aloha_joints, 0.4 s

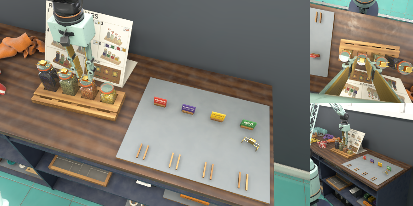R joints -8 19 120 0 41 5, 622 81 988, 0 0 -100, -4 100 0, 36. Torso joints 22. Base. Camera 50 -351 1656, 60 15 -78, 29 -96 4
[-0.135, 0.330, 2.089, 0.000, 0.723, 0.091, 0.20, 0.022, 0.000, 0.000, 0.000]

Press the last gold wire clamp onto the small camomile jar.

[-0.018, 0.306, 2.082, 0.002, 0.777, -0.011, 0.20, 0.022, 0.000, 0.000, 0.000]
